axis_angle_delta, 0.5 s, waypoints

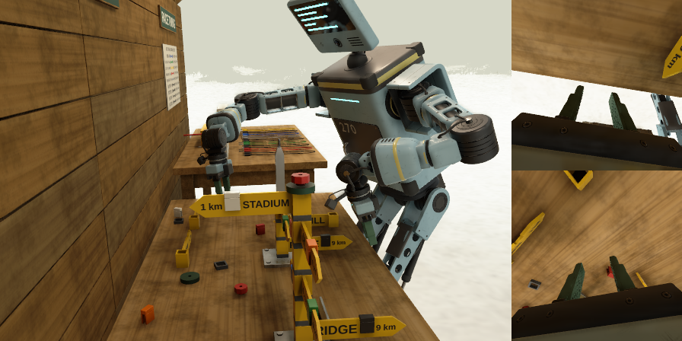R 569 -151 139, -8 11 -99, -76 -65 -1, 44. L 325 365 113, -24 11 -96, -43 -90 0, 44. Base. Camera 1103 1367 610, -39 -89 -23, -91 41 -4

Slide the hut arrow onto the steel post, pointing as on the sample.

right position: 3.7 -8.9 -3.3; rotation: 0.40 0.15 -0.90 46.1
left position: 0.0 0.0 0.0
base: 0.0 0.0 0.0
